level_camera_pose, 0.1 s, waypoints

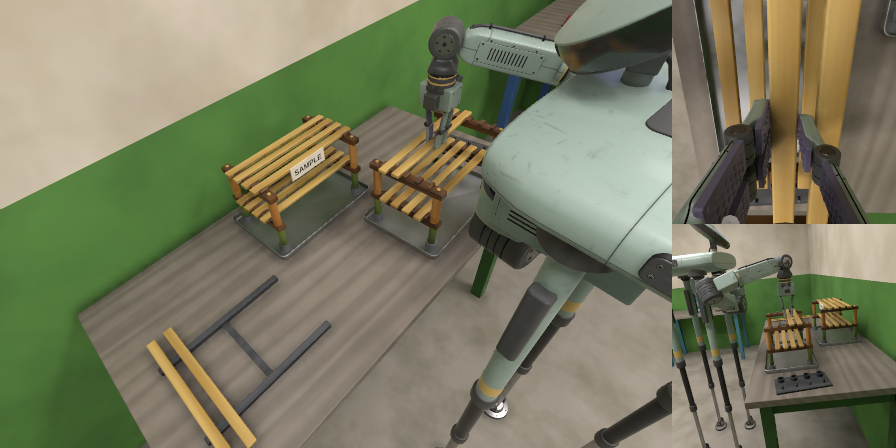R 203 560 814, 0 100 0, -74 0 68, 21. Base. Camera 1552, -7 73 68, 100 10 0
R551640454500600500426500568021 B500500500

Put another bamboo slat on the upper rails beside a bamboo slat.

R551641453500600500426500567000
